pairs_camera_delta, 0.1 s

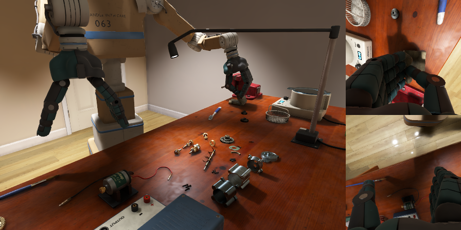R -233 14 579, 0 94 33, 87 -16 46, 156, tips 0 -96 181, 43 93 184, 14 93 184, -14 93 184, -43 93 184. L 356 -123 1137, 30 94 17, -84 17 52, 0, tips 0 20 178, 43 -5 183, 14 -5 183, -14 -5 183, -43 -5 183. Camera 1094, 0 -94 -33

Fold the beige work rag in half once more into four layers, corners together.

R: position x=+0 y=+0 z=+0 rotation rx=+0.0 ry=+0.0 rz=+0.0 | L: position x=-7 y=+3 z=+3 rotation rx=-1.5 ry=+1.0 rz=-1.2 thumb thumb_x=+0 thumb_y=-17 thumb_z=-7 index index_x=+0 index_y=+7 index_z=-3 middle middle_x=+0 middle_y=+7 middle_z=-3 ring ring_x=+0 ring_y=+7 ring_z=-3 little little_x=+0 little_y=+7 little_z=-3
